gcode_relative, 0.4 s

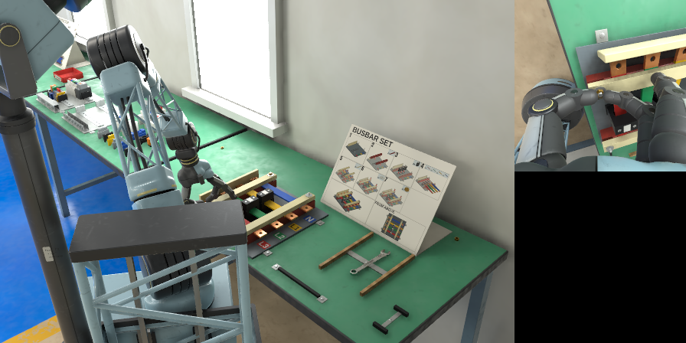R 676 -72 70, 7 -19 -98, 36 -91 20, 7, tips 0 -16 158, 30 95 176, 0 14 161, -30 95 176. Base. Camera -882 -93 1066, 86 -9 -49, -13 -99 -4

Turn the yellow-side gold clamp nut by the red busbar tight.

G91 G1 X-0.2 Y-0.4 Z0.1 A0.0 B-0.2 C-17.6 S0.0
